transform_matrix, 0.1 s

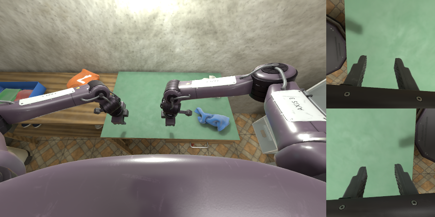R 416 -36 131, 14 0 -99, -99 1 -14, 46. L 425 226 132, 14 0 -99, 99 -1 14, 46. Base. Head 0 60. Camera 123 1 778, 50 0 -87, 0 -100 0
right matrix: -0.014 -0.990 0.137 0.416 -1.000 0.013 -0.004 -0.036 0.002 -0.137 -0.991 0.131; gripper: 0.046
left matrix: 0.009 0.990 0.139 0.425 1.000 -0.009 0.002 0.226 0.003 0.139 -0.990 0.132; gripper: 0.046
base: 0.000 0.000 0.000
head: -0.001 1.048

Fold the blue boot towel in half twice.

right matrix: -0.014 -0.990 0.137 0.417 -1.000 0.013 -0.003 -0.036 0.002 -0.137 -0.991 0.132
head: 0.000 1.047
